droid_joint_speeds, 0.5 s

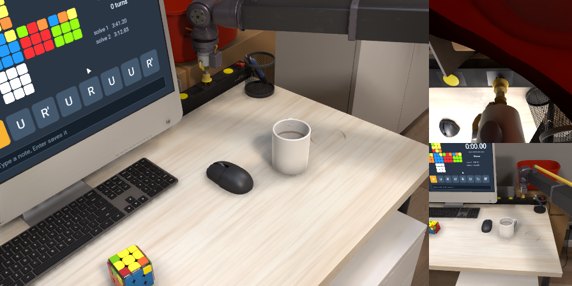R joints -25 88 228 228 0 -87 12, 898 396 47, 0 1 -100, 22 -98 0, 0. Torso joints 519. Camera 52 1211 698, 58 -57 -59, -72 -69 -5

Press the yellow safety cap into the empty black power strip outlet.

[0.00, 0.00, 0.001, 0.001, 0.00, 0.00, 0.00, 1.00, 0.000]
